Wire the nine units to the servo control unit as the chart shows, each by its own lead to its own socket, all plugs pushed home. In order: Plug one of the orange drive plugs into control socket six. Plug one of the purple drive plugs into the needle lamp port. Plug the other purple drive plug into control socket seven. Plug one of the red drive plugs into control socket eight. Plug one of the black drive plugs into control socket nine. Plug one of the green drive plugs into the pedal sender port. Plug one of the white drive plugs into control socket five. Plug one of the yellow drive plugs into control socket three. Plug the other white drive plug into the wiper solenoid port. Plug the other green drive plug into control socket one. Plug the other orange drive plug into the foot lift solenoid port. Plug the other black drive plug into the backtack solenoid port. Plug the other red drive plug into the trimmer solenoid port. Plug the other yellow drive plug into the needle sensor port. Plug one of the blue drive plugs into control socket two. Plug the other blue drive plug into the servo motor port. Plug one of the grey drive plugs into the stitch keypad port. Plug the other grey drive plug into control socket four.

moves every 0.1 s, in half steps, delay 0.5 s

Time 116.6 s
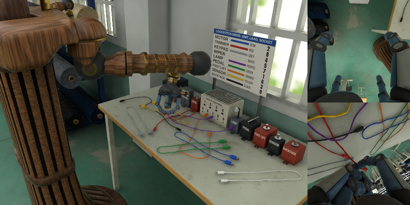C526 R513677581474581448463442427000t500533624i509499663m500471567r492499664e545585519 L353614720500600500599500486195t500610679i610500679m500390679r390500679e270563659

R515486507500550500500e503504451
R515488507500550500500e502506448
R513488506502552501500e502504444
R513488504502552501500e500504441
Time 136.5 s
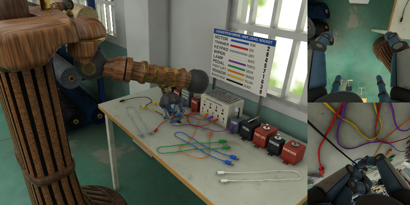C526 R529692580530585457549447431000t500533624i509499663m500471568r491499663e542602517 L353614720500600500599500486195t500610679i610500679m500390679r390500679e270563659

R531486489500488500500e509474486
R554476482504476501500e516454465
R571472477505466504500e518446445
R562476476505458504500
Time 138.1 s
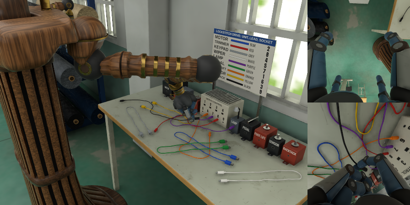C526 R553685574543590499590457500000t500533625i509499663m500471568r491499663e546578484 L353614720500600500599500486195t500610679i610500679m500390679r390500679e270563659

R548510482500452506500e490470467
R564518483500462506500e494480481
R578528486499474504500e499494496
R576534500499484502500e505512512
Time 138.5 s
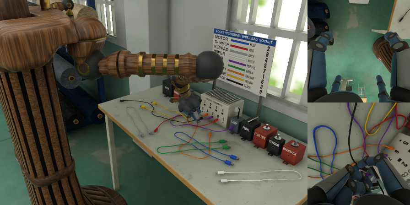C526 R558686572536593513586462533000t500533624i509499663m500471568r491499663e544570474 L353614720500600500599500486195t500610679i610500679m500390679r390500679e270563659

R563534512499490502500e507522523
R548530520e508524532
R536522520e507522530
R523514514e505518518
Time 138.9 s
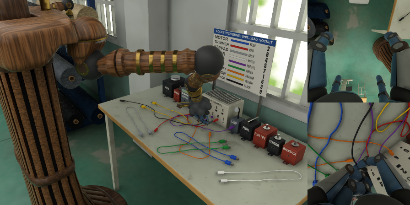C526 R571690570529594520577465553000t500533625i509499663m500471568r491499663e543566470 L353614720500600500599500486195t500610679i610500679m500390679r390500679e270563659

R512508508e503514511
R506504502e501506504
R501502498501500498500e501502504
hold
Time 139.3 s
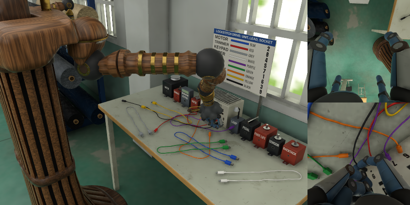C526 R583697574527594520575466557000t500533625i509499663m500471568r491499663e545570476 L353614720500600500599500486195t500610679i610500679m500390679r390500679e270564659

hold
hold
hold
R504498501
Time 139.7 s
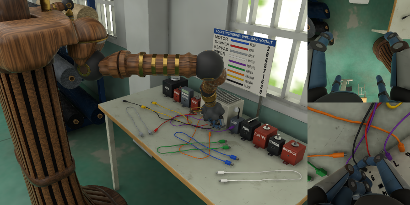C526 R584698575527594521575466557000t500533625i509499663m500471568r491499663e545572477 L353614720500600500599500486195t500610679i610500679m500390679r390500679e270564659

R508498502502498501500
R509500505
R511500506500498500500
R511498506
R511498506500498500500
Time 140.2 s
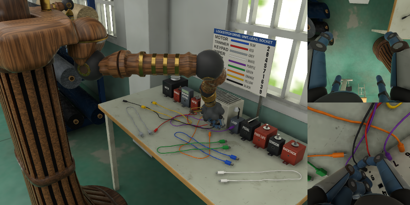C526 R584698575528594521575466557000t500533625i509499663m500471568r491499663e545572478 L353614720500600500599500486195t500610679i610500679m500390679r390500679e270564659

R509498505
R508498502
R508498502
R508498502
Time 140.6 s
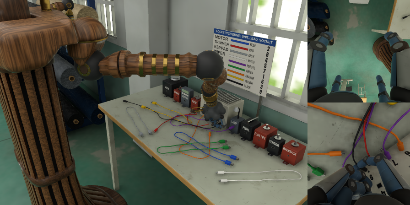C526 R586698577527594521574466558000t500533624i509499663m500471568r491499663e545572479 L353614720500600500599500486195t500610679i610500679m500390679r390500679e270564659

R507496504500502500500
R509494505
R511494506
R513494506501502498500
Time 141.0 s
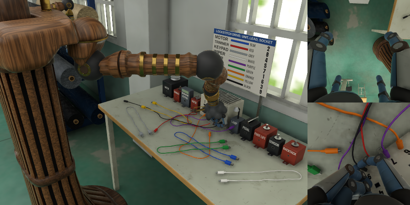C526 R588698578527594521574466558000t500533625i509499663m500471568r491499663e546573480 L353614720500600500599500486195t500610679i610500679m500390679r390500679e270564659

R512494508e503498518
R512494508502502501500
R514494509
R516496509501502498500
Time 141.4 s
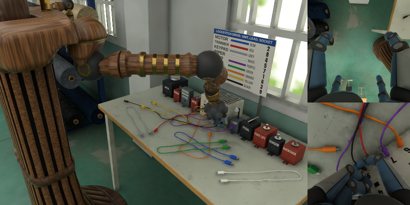C526 R590698579526594521574466558000t500533624i509496663m500471568r491495663e546573481 L353614720500600500599500486195t500610679i610500679m500390679r390500679e270564659

R518494510
R516496509
R516494507500502500500t500501496
hold
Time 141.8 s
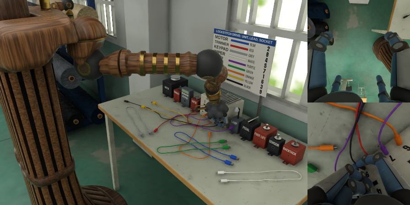C526 R591697580526594521575467556000t500533625i509492663m500471568r491492663e546573483 L353614720500600500599500486195t500610679i610500679m500390679r390500679e270563660

Rt500502497
hold
hold
R510498503t500501497i492505494r508505494
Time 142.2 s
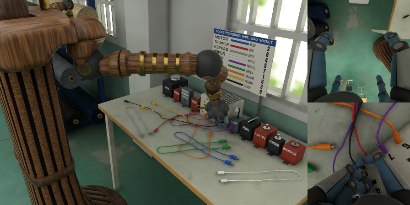C526 R592697581528594521576465555000t500533624i509491663m500471568r491491663e546573483 L353614720500600500599499486195t500610679i610500679m500390679r390500679e270563660

R504498499t500501498
R499500496m501505486
R494500494
R490500491
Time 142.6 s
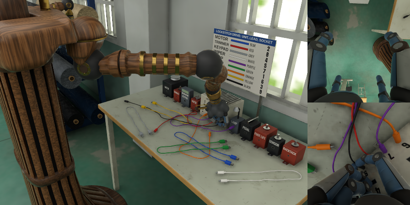C526 R592697581528594521576465555000t500532625i509491663m500471568r491491663e546573483 L353614720500600500599500486195t500610679i610500679m500390679r390500679e270563660

R489502490i495501497r505501497e500498500
R490500492e501496504
hold
hold
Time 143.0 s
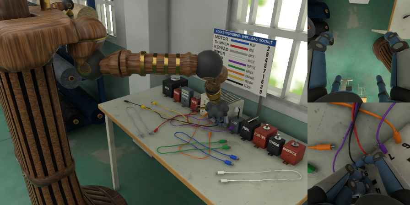C526 R591697580528594520576466555000t500533625i509493663m500471568r491493663e546573482 L353614720500600500599500486195t500610679i610500679m500390679r390500679e270563660

hold
R499500496r504500497
hold
hold
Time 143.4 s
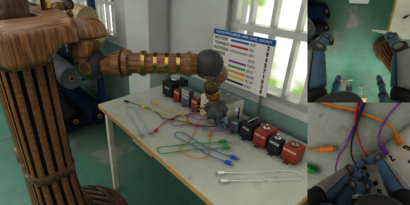C526 R590697579527594520576466555000t500533625i509495663m500471568r491495663e546572482 L353614720500600500599500486195t500610679i610500679m500390679r390500679e270563659

hold
Ri502500500r498500500
Ri502503500r498503500
hold
Ri504503503r496503503
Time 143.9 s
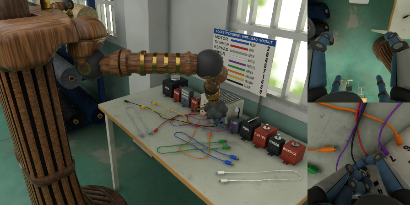C526 R590697579527594520576466555000t500533625i509496663m500471568r491495663e546572482 L353614720500600500599500486195t500610679i610500679m500390679r390500679e270563659

hold
Ri504501503r496501503
Ri504500503r496501503
Ri504500503r496501503
Ri504501502r496501502
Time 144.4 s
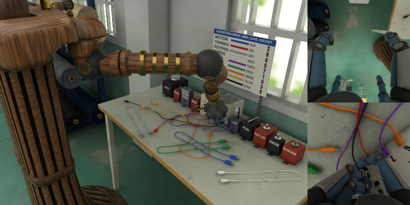C526 R589698579527594520576466555000t500533625i512499664m500471568r488498664e546572482 L353614720500600500599500486195t500610679i610500679m500390679r390500679e270563659

Ri504501502r496501502
Ri504502502r496500502
Ri504502502r496500502
R499498497i505501503r495500503
